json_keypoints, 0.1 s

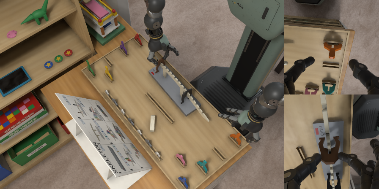R 472 -165 135, -2 19 -98, -100 4 3, 30, tips 0 -29 145, 23 78 145, 0 19 146, -23 79 145. L 440 314 123, 9 -4 -100, 0 100 -4, 66, tips 0 43 145, 23 -102 130, 0 -41 147, -23 -102 129. Base. Camera 971 438 1258, -25 -40 -88, -79 61 -5
{"right": {"points": [473.9, -187.6, 252.7, 496.6, -165.8, 134.2, 446.4, -163.7, 135.6], "thumb": [0.0, -28.5, 144.6], "index": [23.0, 78.3, 144.7], "middle": [0.0, 19.5, 146.2], "ring": [-23.0, 78.7, 145.0]}, "left": {"points": [429.9, 318.8, 242.1, 440.4, 356.5, 120.8, 440.6, 270.8, 124.5], "thumb": [0.0, 42.7, 145.1], "index": [23.0, -102.2, 129.5], "middle": [0.0, -40.8, 146.9], "ring": [-23.0, -102.5, 129.1]}, "base": [0.0, 0.0, 0.000]}

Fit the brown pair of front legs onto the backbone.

{"right": {"points": [473.0, -187.8, 248.0, 488.5, -165.7, 129.7, 452.8, -164.1, 130.7], "thumb": [0.0, -16.1, 141.0], "index": [23.0, 78.4, 144.6], "middle": [0.0, -0.3, 138.6], "ring": [-23.0, 79.0, 144.9]}, "left": {"points": [429.9, 318.9, 242.1, 440.4, 356.9, 120.8, 440.7, 270.3, 124.6], "thumb": [0.0, 42.9, 145.1], "index": [23.0, -101.5, 130.0], "middle": [0.0, -41.2, 146.8], "ring": [-23.0, -102.6, 129.0]}, "base": [0.0, 0.1, 0.000]}
